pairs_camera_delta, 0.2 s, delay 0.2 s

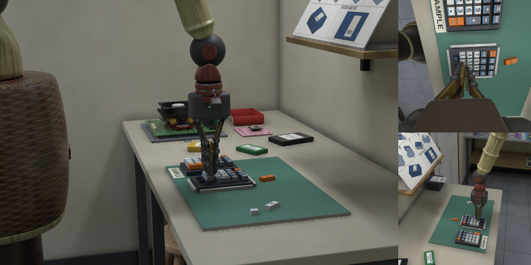R 28 81 1525, 3 97 23, 98 -8 20, 1. Base. Camera 483, -3 -97 -23

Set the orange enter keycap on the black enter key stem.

position x=+79 y=-14 z=+20 rotation rx=-0.2 ry=-6.6 rz=-1.6 grip=+42 | base forward=+0 left=+0 turn_left=+0.0
